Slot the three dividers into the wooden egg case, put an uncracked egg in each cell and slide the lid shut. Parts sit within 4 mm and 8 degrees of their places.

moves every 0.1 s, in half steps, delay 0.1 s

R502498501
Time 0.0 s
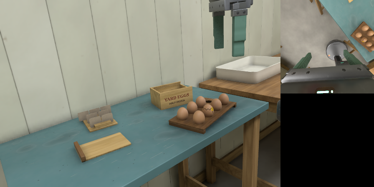C518 R544523373500600500503500600110e625436407

B501502497
B503508491
R500500500 B507516482
B510524472
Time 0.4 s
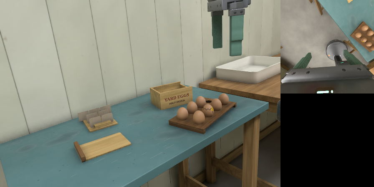C518 R543523373500600500505500600110e625436406

B514532463
B517539455
B521545448
B523550441
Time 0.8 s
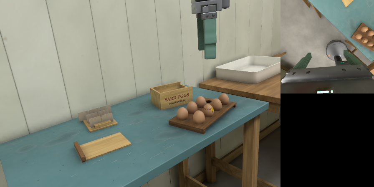C518 R531523373500600500517500599110e617436397

B526554435
B528558430
B529561427
B530563425
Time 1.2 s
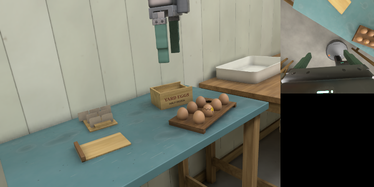C518 R511523377500600500536500593110e601436384

B531564424
B531564424
R501500503 B530562425
B529560427
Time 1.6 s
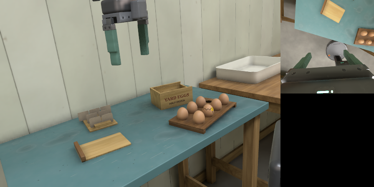C518 R490523385500600500556500583110e579436372

B528558431
B526554436
B523549442
B520544448
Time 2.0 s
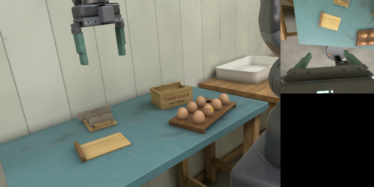C518 R473523397500600500571500570110e557436366

B517538455
B513531464
B510523473
B506515482
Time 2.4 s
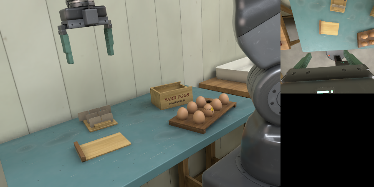C518 R464523406500600500580500560110e543436364

B503507491
hold
hold
hold
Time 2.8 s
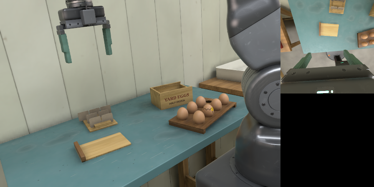C518 R463523408500600500581500558110e539436364

hold
R497510515500510500460
R493522536500522500460
R482542563500536500460
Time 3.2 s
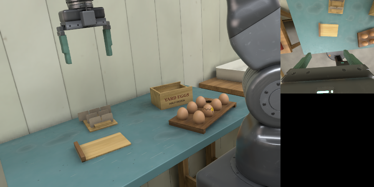C518 R462525410500600500584500554110e538436365

R476556583500550500500
R473566595500558500460
R473568599502562501460
R471568601502562501462
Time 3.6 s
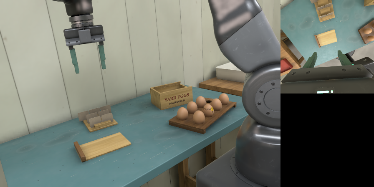C518 R457537428500600499598500520070e526441374

R471568601502562501500
R471568601502562501500
R471568601502562501500
R470568600502562501500
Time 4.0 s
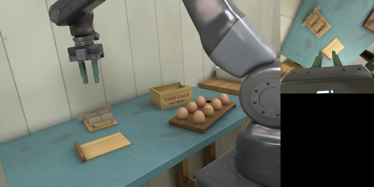C518 R450552450500600500596499473032e511452389

R470568600502562501500
R471568601502562501500
R471566601502562501500
R472564597502560501500
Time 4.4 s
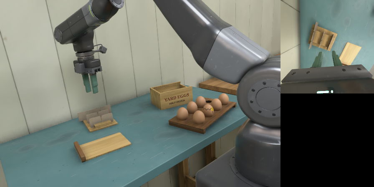C518 R444567472500600500574499433032e500468405

R474558586502556501500
R481544564502542501500
R488528543502526501500
R495510518502512501500
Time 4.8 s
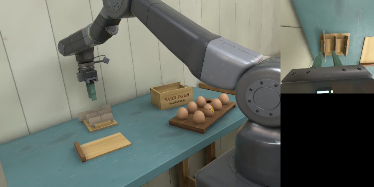C518 R439579489500600500546500411032e492487418

hold
hold
R501498498
hold
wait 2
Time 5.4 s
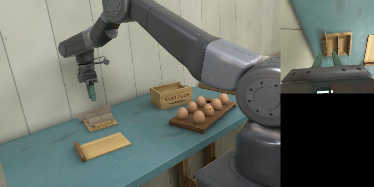C518 R439580490500600500543500410032e492490420

R503496499
hold
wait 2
R501516498
R501536498
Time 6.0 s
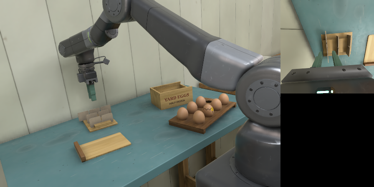C518 R439579490500600500543500410032e492490420

R501554498
R500560500
R501556498
R501542498
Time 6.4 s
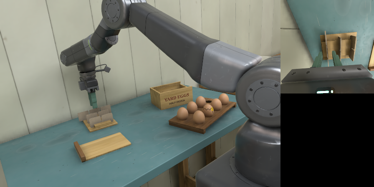C518 R438590490500600500543500410032e490495422

R501522498
hold
hold
R503498499500500500468
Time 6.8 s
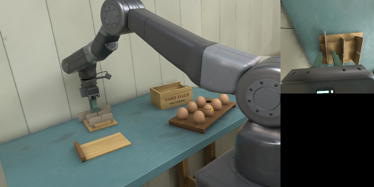C518 R438596490500600500543500410032e489498423

hold
hold
hold
hold
hold
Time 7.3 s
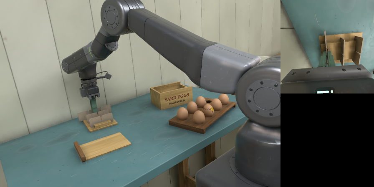C518 R438596490500600500543500410002e489498423

hold
hold
R501478498
R503454499
R506422499
